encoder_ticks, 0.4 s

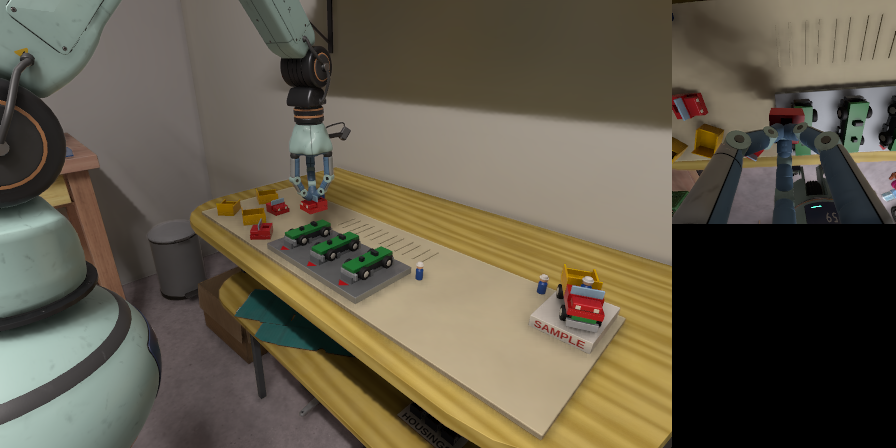R joints -13 29 104 -2 40 139, 472 117 108, 1 1 -100, -56 -83 -1, 0, tips 0 -7 146, 5 3 146, -9 6 146. Torso joints 290. Base. Camera -1 -508 384, 59 69 -41, 75 -66 -2
1894,2380,3228,2022,2501,3633,0,0,-7,146,5,3,146,-9,6,146,290,0,0,2048

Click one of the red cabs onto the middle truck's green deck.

2020,2297,3388,2047,2424,3449,8,0,7,137,-12,-7,132,11,-6,133,290,0,0,2048
